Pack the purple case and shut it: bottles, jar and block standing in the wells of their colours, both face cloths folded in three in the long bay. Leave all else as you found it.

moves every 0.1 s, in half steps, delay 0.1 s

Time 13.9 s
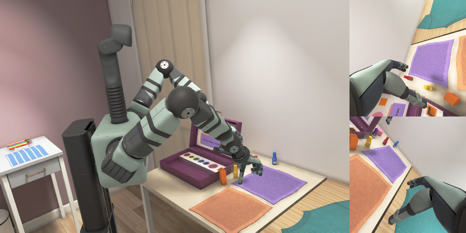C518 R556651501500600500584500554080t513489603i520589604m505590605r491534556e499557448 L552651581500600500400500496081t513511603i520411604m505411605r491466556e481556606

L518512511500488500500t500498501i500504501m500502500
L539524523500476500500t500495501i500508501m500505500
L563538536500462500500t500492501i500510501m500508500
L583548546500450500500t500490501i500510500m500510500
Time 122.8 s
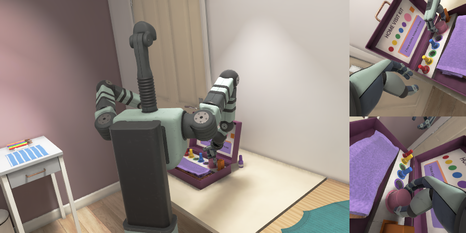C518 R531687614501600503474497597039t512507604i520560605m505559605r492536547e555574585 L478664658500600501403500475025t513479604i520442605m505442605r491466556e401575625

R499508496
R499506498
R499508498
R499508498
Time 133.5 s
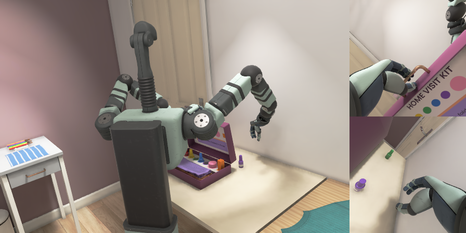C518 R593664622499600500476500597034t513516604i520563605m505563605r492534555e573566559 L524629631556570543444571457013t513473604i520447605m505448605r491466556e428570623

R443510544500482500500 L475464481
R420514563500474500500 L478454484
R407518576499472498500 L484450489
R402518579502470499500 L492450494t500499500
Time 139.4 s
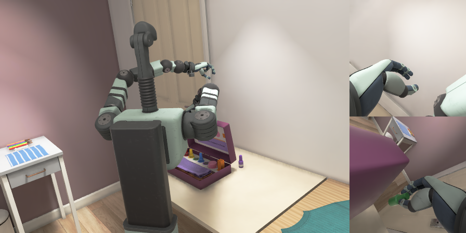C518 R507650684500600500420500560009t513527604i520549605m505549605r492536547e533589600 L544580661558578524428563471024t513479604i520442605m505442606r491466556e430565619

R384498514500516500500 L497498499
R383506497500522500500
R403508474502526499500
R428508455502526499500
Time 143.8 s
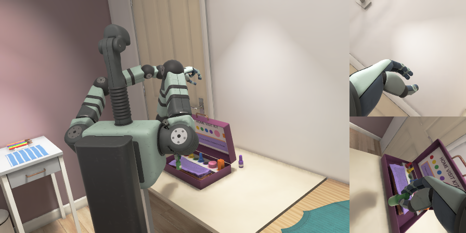C518 R487664586500600499528501596010t513527604i520549605m506549605r492536547e493550548 L523581632558578524428563470024t513479604i520442605m505442606r491466556e409565588

hold
hold
hold
hold
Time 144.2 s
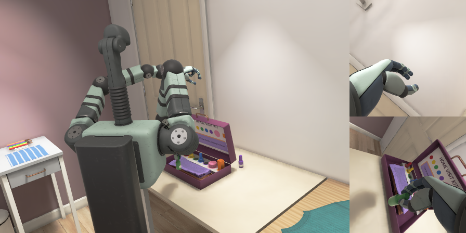C518 R486663585500600500528500596010t513527604i520549605m506549605r492536547e492550548 L522579630558577525428563471024t513479604i520442605m505442606r491466556e409564588

hold
R501500502
R508498518500502500500
R517500545500506500500
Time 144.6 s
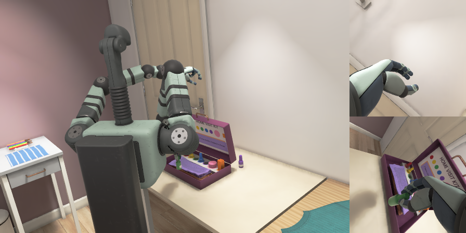C518 R486664586500600500528500596010t513527604i520549605m506549605r492536547e492550548 L522580630558578524428563470024t513479604i520442605m505442606r491466556e409565588

R530502576502510499500
R540504600502512499500
R545504614502514499500
R545506616502516499500
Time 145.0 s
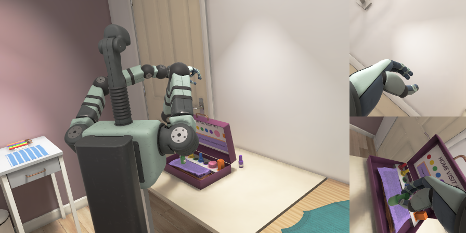C518 R493664604500600500535500594010t513527604i520549605m506549605r492536547e498554552 L522580630558578524428563470024t513479604i520442605m505442606r491466556e409565588

R544508612502520499500
R545514609502522499500
R547526602502526499500
R548540592504528499500
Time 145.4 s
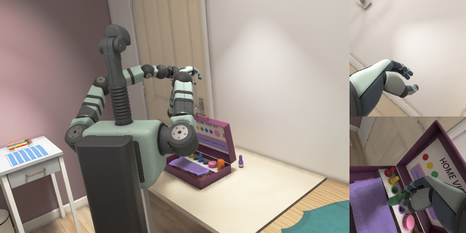C518 R505668631501600500551499586010t513527604i520549605m506549605r492536547e500569563 L522579630558578524428563470024t513479604i520442605m505442606r491466556e409565587

R538544563504522501500
R523540532504514499500
R512522511502506499500
hold
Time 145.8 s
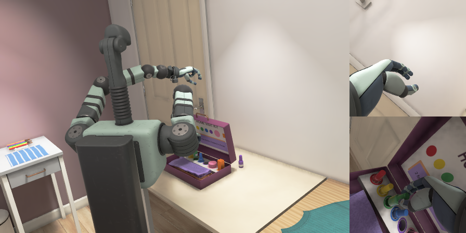C518 R510677641501600501561498579010t513527604i520549605m506549605r492536547e500580568 L522580630558578524428563470024t513479604i520442605m505442606r491466556e409565587

hold
R497498497502500499500
hold
hold
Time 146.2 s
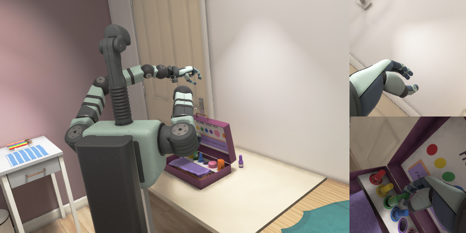C518 R511677641501600502561498579010t513527604i520549605m506549605r492536547e500582568 L522579630558578524428563470024t513479604i520442605m505442606r491466556e409565587

hold
hold
R501498497
hold
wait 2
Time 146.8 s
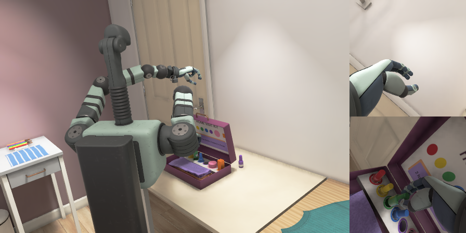C518 R511677641501600502561498579010t513527604i520549605m506549605r492536547e500582568 L522580630558578524428563470024t513479604i520442605m505442606r491466556e409565588

hold
R498500494503500503500
R500504494
R501506496503500501500
R499510496
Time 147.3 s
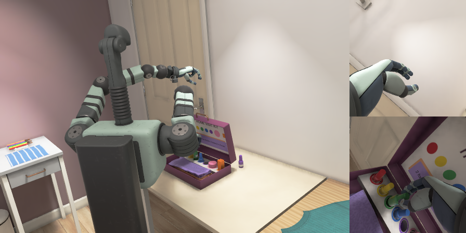C518 R511678640500600504561497579010t513527604i520549605m506549605r492536547e501581568 L522580630558578524428563470024t513479604i520442605m505442606r491466556e409565588

R499510496i498491496
R499510498
R499510498
R499510498
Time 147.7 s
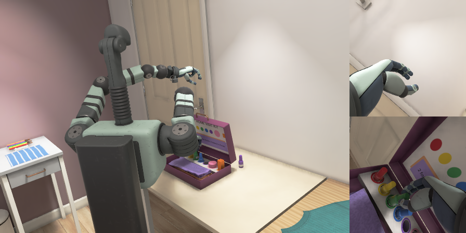C518 R511680640500600504561497579010t513527604i520549605m506549605r492536547e501583569 L522580630558578524428563470024t513479604i520442605m505442606r491466556e409565588

R499508498
R499510496
R499510496
R499510498
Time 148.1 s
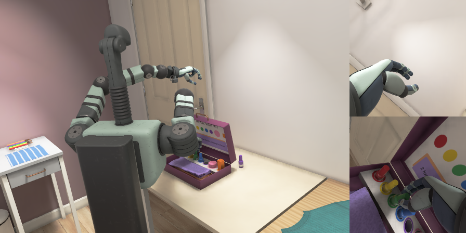C518 R511683640500600504561497579010t513527604i520549605m506549605r492536547e501585569 L522580630558578524428563470024t513479604i520442605m505442606r491466556e409565588

R499508498
R499508498
R499510498
R499508498
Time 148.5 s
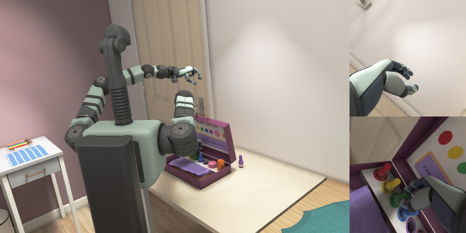C518 R511685640500600504561497579010t513527604i520549605m506549605r492536547e501587570 L522580630558578524428563470024t513479604i520442605m505442606r491466556e409565588

R499498496
hold
hold
hold
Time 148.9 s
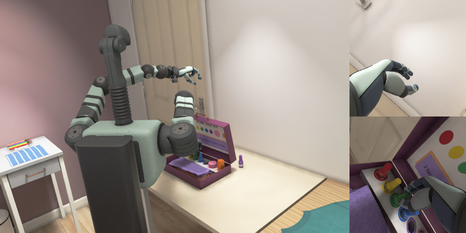C518 R510685640500600504561497579010t513527604i520549605m506549605r492536547e501588570 L522580630558578524428563470024t513479604i520442605m505442606r491466556e409565588

hold
hold
Rt502511497i499493498m500496499
Rt501505499i500497499m500498500
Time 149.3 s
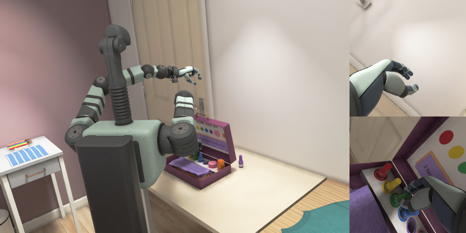C518 R510685640500600504561497579010t513527604i520549605m506549605r492536547e501587570 L522580630558578524428563470024t513479604i520442605m505442606r491466556e409565587

Rt500499500i500500499m500500499
Ri499500500m500501500
Ri499501500
Rt500499500m500501500
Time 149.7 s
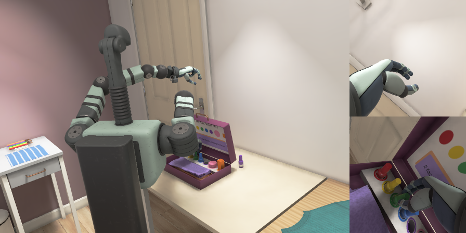C518 R511685640500600504561497579013t513525604i519551605m506550605r492536547e501587570 L522580630558578524428563470024t513479604i520442605m505442606r491466556e409565587

Rt500498500i500502500m500503500
Rt500494500i500506500m500508500r500499502
Rt500495500i500506500r500499504
Rt500498500r500499504
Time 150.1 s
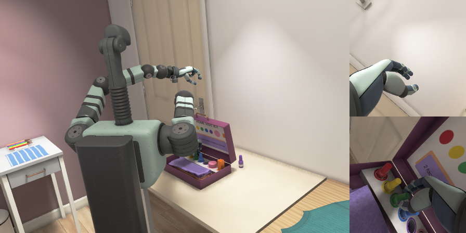C518 R511685640500600504561497579021t513521604i519555605m506556605r492536548e501588570 L522580630558578524428563470024t513479604i520442605m505442606r491466556e409565587

Rr500499505
R499486498r500499504
R499472498r500499504
R501462496
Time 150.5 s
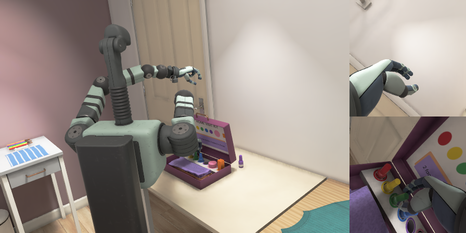C518 R511684640500600504561497579025t513520604i519558605m506559606r492534554e501587570 L522580630558578524428563470024t513479604i520442605m505442606r491466556e409565588

R501460489t500499500i501502500m500501500
R507464470500498500500t500496500i501505500m500504500
R514470447500496500500
R522478421500492500500
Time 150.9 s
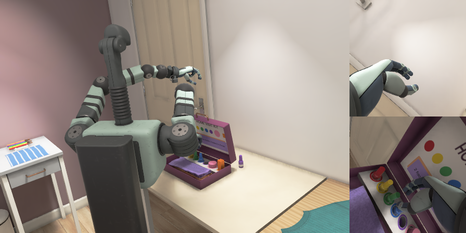C518 R512676636500600504560497580030t513518604i520561605m506561606r492534555e502579567 L522580630558578524428563470024t513479604i520442605m505442606r491466556e409565587

R529486399498490501500t500498500
R536490387498488501500
R540494385498488501500
R545498388497486499500
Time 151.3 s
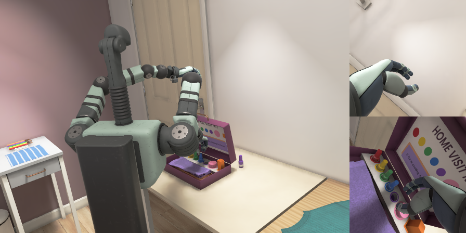C518 R519673615499600504553497584034t513516604i520562605m506563606r492534555e510566560 L522579630558578524428563470024t513479604i520442605m505442606r491466556e409565588

R548500391497486499500
R556500397500484500500
R567500404500484500500
R574502418498482501500
